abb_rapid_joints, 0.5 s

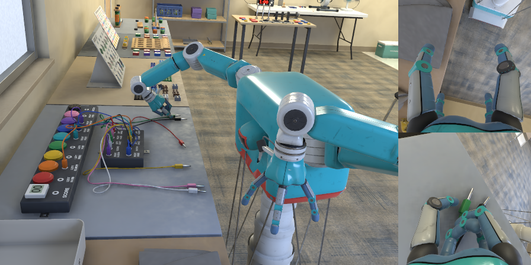R joints 75 83 -107 69 105 -100 -103, 296 -632 796, -70 -9 -71, -13 99 0, 25, tips 0 -23 122, -12 0 96, 0 15 123, 18 0 75. L joints 94 129 -68 131 -59 100 -94, 234 458 1025, 0 0 -100, -50 -87 0, 126, tips 0 73 123, 73 0 123, 0 -73 123, -73 0 123. Torso joints 341. Base. Camera 577 1105 1506, -22 -89 -41, -98 21 6
T_ROB_R: MoveAbsJ [75.3,83.1,-106.6,69.0,105.0,-100.2,-102.8], vmax, fine, tool0;
T_ROB_R: g_MoveTo 24.8;
T_ROB_R: Set_thumb [0.0,-23.5,122.4];
T_ROB_R: Set_index [-11.6,0.0,95.8];
T_ROB_R: Set_middle [0.0,14.7,123.1];
T_ROB_R: Set_ring [17.7,0.0,75.4];
T_ROB_L: MoveAbsJ [94.4,129.2,-67.8,131.2,-58.6,99.9,-93.7], vmax, fine, tool0;
T_ROB_L: g_MoveTo 126.1;
T_ROB_L: Set_thumb [0.0,72.7,123.1];
T_ROB_L: Set_index [72.8,0.0,123.1];
T_ROB_L: Set_middle [0.0,-72.8,123.1];
T_ROB_L: Set_ring [-72.8,0.0,123.1];
Set_torso [340.7];
Set_base [0.0,0.0,0.0];

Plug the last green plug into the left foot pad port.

T_ROB_R: MoveAbsJ [75.0,82.8,-106.6,68.7,105.1,-99.9,-102.7], vmax, fine, tool0;
T_ROB_R: g_MoveTo 0.0;
T_ROB_R: Set_thumb [0.0,-8.5,123.4];
T_ROB_R: Set_index [-17.9,0.0,84.0];
T_ROB_R: Set_middle [0.0,-1.3,115.1];
T_ROB_R: Set_ring [17.3,0.0,79.8];
Set_base [0.1,0.0,0.0];
